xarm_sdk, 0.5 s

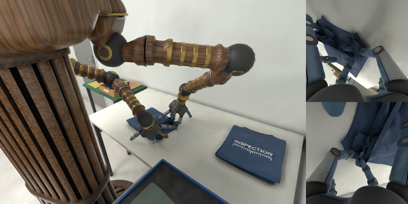R 488 -386 46, 15 31 -94, 77 56 31, 25, tips 0 -23 179, 142 0 161, 0 21 178, -141 0 162. L 309 -282 45, 58 12 -81, -70 -44 -57, 24, tips 0 23 179, 143 0 160, 0 -21 178, -142 0 161. Base. Camera -422 -579 694, 83 31 -47, 31 -95 -8
right.set_servo_cartesian([487.7, -386.3, 46.2, 161.7, -8.8, 129.1])
right.set_gripper_position(107)
right.move_thumb(0.0, -23.0, 178.7)
right.move_index(142.0, 0.0, 160.7)
right.move_middle(0.0, 21.3, 178.0)
right.move_ring(-140.9, 0.0, 161.7)
left.set_servo_cartesian([309.3, -281.9, 44.6, -145.0, -9.6, -64.5])
left.set_gripper_position(106)
left.move_thumb(0.0, 22.6, 178.6)
left.move_index(142.6, 0.0, 160.5)
left.move_middle(0.1, -21.3, 177.9)
left.move_ring(-141.8, 0.0, 161.0)
base.move(0.0, 0.0, 0.0)

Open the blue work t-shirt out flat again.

right.set_servo_cartesian([484.8, -395.5, 51.5, 163.3, -8.4, 128.6])
right.set_gripper_position(60)
right.move_thumb(0.0, -16.6, 176.1)
right.move_index(140.1, 0.0, 162.5)
right.move_middle(0.0, 15.6, 174.8)
right.move_ring(-140.7, 0.0, 162.2)
left.set_servo_cartesian([302.0, -289.0, 49.5, -147.3, -9.3, -64.1])
left.set_gripper_position(62)
left.move_thumb(0.0, 15.8, 175.8)
left.move_index(140.8, 0.0, 162.4)
left.move_middle(0.1, -15.5, 174.8)
left.move_ring(-139.9, 0.0, 162.4)
